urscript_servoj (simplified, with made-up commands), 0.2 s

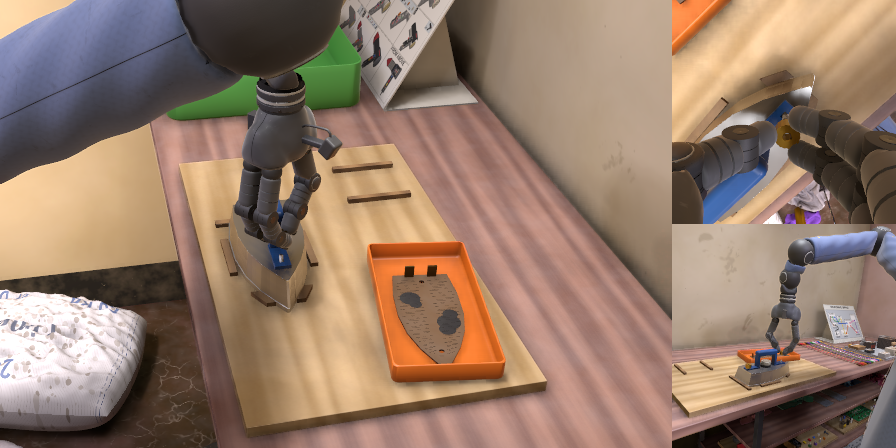R joints 130 38 -117 128 -70 23 -35, 595 -170 121, 1 0 -100, -85 -52 0, 8, tips 0 -17 176, 15 13 178, -15 14 178. Torso joints 550. Base. Camera 220 -1218 830, 34 78 -53, 93 -38 3
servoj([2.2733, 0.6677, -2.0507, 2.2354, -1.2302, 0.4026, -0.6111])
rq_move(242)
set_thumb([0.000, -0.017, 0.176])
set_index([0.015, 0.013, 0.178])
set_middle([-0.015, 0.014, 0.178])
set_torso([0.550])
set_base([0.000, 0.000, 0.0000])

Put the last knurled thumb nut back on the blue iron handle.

servoj([2.2645, 0.6672, -2.0535, 2.2339, -1.2273, 0.3925, -0.6126])
rq_move(255)
set_thumb([0.000, -0.009, 0.173])
set_index([0.015, 0.008, 0.176])
set_middle([-0.015, 0.007, 0.175])
set_base([0.000, 0.000, 0.0002])
